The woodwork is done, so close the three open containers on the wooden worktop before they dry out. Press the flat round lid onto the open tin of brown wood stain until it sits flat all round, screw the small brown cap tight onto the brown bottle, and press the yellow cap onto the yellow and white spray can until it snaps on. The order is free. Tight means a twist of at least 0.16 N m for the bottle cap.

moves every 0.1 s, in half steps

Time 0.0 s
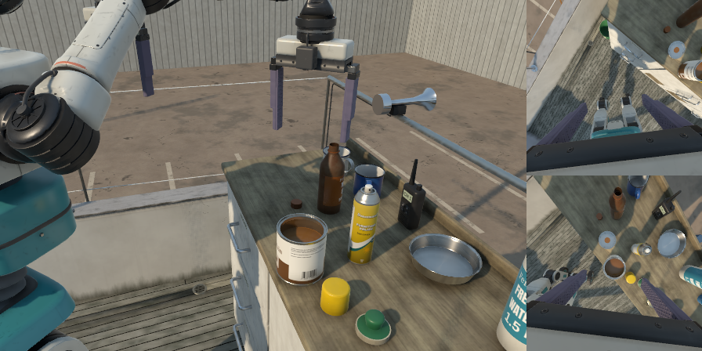C528 R523571429500600500588500453128e448505438 L421563472500600500588500453128e351511494

R500500500500500500492
R499514506 L497500501
R500536515 L494500504
R499560526 L488500507
R500578533 L482500509
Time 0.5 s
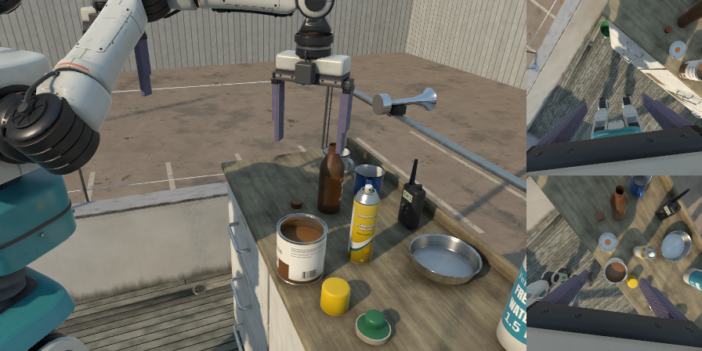C528 R523579432500600500588500453120e448508440 L420563473500600500588500453128e349511495

R498588537 L482500509
R497588539e503538521 L482500509
R500588538e505536518 L482500509
R500588538 L481500509
R500588538 L481500509
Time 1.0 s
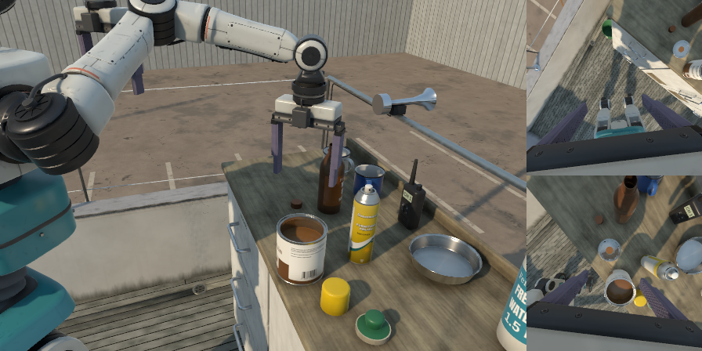C528 R523603442500600500588500453120e449520446 L415563476500600500588500453128e344511497

R497588539 L482500509
R497588539 L482500509
R500588538 L482500509
R499584535 L483500508
R498574532e513542506 L486500507
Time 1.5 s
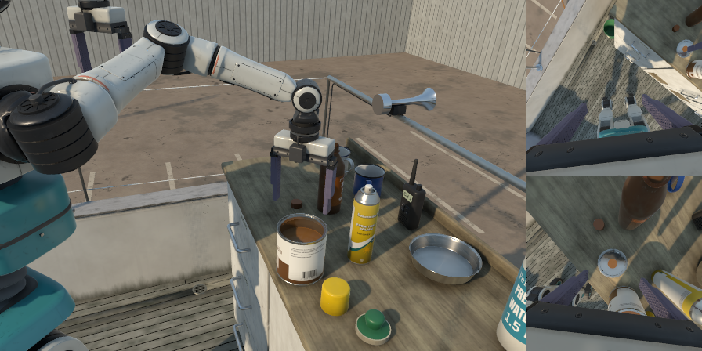C528 R522629453500600499588500453120e452534450 L410563478500600500588500453128e340512499

R499558526e514530502 L487500505
R500542518 L491500505
R500524509 L495500502
L497500501
R499500502
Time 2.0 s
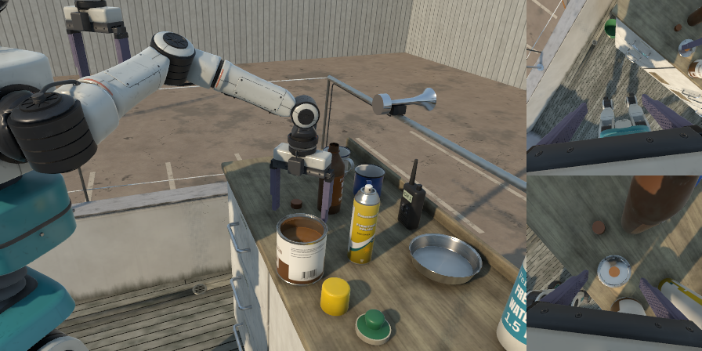C528 R522637457500600500588500453120e454540450 L408563479500600500588500453128e338512500

hold
hold
R500512500
R500532500
R500550500
R502556501
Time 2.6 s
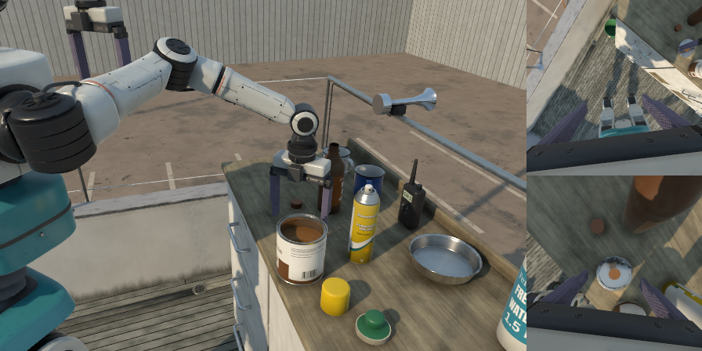C528 R522643457500600500588500453120e455543450 L408563479500600500588500453128e338512500

R502546501
R500530500
R500514500
hold
hold
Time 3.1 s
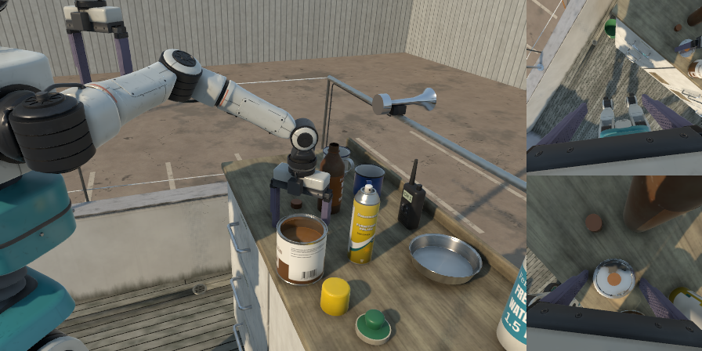C528 R523651457500600500588500453120e456548450 L408563479500600500588500453128e338512500

R500500500502500501470
hold
R500500500500500500500
hold
hold
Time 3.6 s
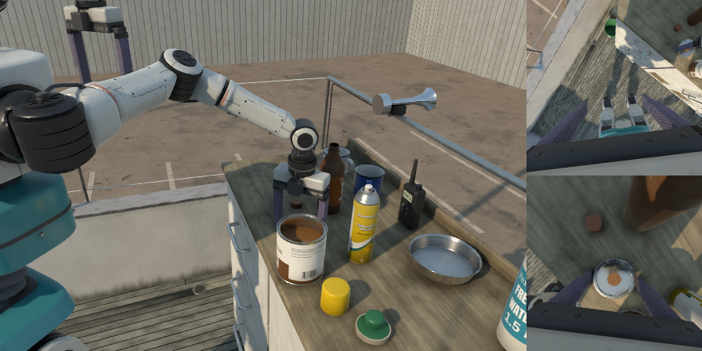C528 R523651457500600500588500453104e457548450 L408563479500600500588500453128e338512500

hold
R500496500
R500480500
R500458500
R500428500 L500500500
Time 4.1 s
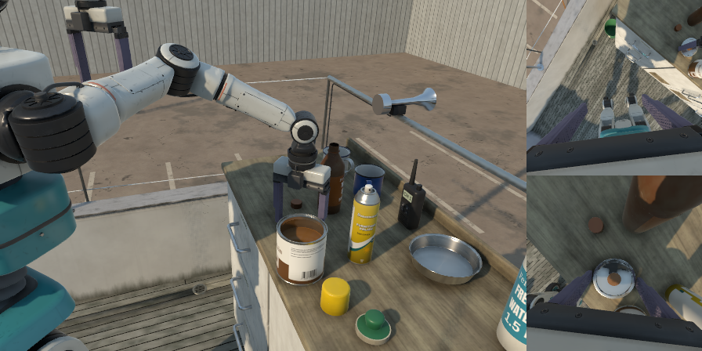C528 R523644457500600501588500453103e455545450 L408563479500600500588500453128e338512500

R501404498
R500394500
R500398496e488442492
R500412482e489446490
R497430463e489456490
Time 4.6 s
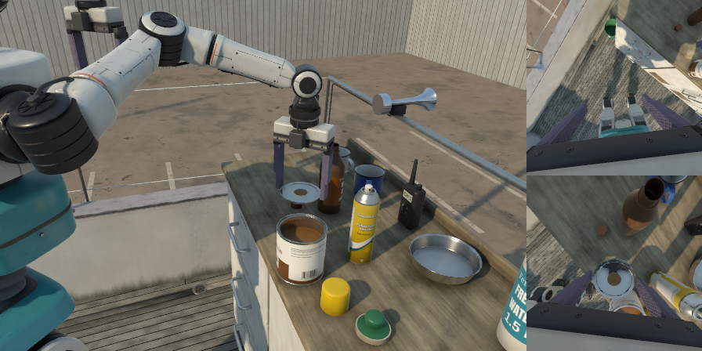C528 R523618454500600501588500453103e451530449 L408563479500600500588500453128e338512500

R496458438e493464490
R495482416
R497496412
R495500420
R497502439
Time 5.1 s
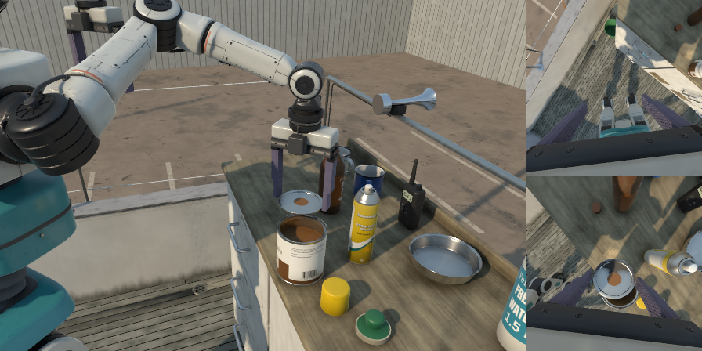C528 R521614433500600501588500453103e451523447 L408563479500600500588500453128e338512500

R497502459
R499502479
hold
hold
R500502496
